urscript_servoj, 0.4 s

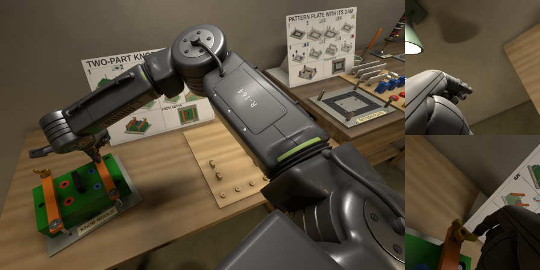R joints 104 13 -117 91 65 -73 105, 581 -28 102, 0 -1 -100, 94 -34 0, 30, tips 12 11 105, 14 71 106, 5 37 62, -9 34 55, -18 33 49. L joints -6 118 26 110 103 -64 33, 477 343 345, 0 0 -100, -100 0 0, 81, tips 13 10 103, 18 -89 104, 3 -90 105, -11 -90 102, -24 -88 86. Torso joints 665. Base. Head -38 46. Camera 117 -49 537, 55 -43 -72, -62 -78 0
servoj([1.8168, 0.2283, -2.0378, 1.5831, 1.1371, -1.2709, 1.8349]) # right
rq_move(160) # right
set_thumb([0.012, 0.011, 0.105]) # right
set_index([0.014, 0.071, 0.106]) # right
set_middle([0.005, 0.037, 0.062]) # right
set_ring([-0.009, 0.034, 0.055]) # right
set_little([-0.018, 0.033, 0.049]) # right
servoj([-0.1131, 2.0600, 0.4513, 1.9146, 1.8016, -1.1202, 0.5770]) # left
rq_move(0) # left
set_thumb([0.013, 0.010, 0.103]) # left
set_index([0.018, -0.089, 0.104]) # left
set_middle([0.003, -0.090, 0.105]) # left
set_ring([-0.011, -0.090, 0.102]) # left
set_little([-0.024, -0.088, 0.086]) # left
set_torso([0.665])
set_base([0.000, 0.000, 0.0000])
set_head([-0.6686, 0.7968])

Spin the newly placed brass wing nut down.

servoj([1.8030, 0.1141, -2.0289, 1.4824, 1.1798, -1.2843, 1.8356]) # right
rq_move(164) # right
set_thumb([0.012, 0.010, 0.104]) # right
set_index([0.012, 0.067, 0.106]) # right
set_middle([0.006, 0.037, 0.062]) # right
servoj([-0.1175, 2.0594, 0.4508, 1.9088, 1.8025, -1.1182, 0.5717]) # left
set_base([0.000, 0.000, -0.0010])
